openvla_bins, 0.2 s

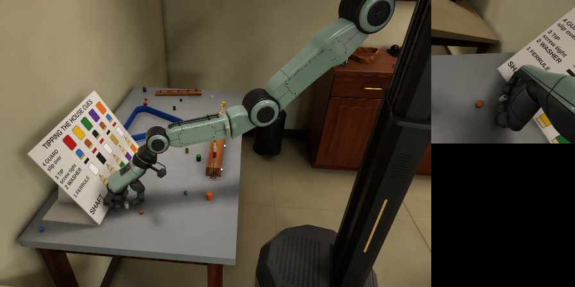R -300 211 1062, -4 84 55, -93 16 -33, 16, tips 22 32 129, 23 81 131, 8 52 90, -14 48 80. Base. Camera 767, 1 -83 -55

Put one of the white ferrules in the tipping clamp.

128 128 128 128 128 128 18 128 131 128 129 124 128 128 128 128 128 128 128 128 128 128
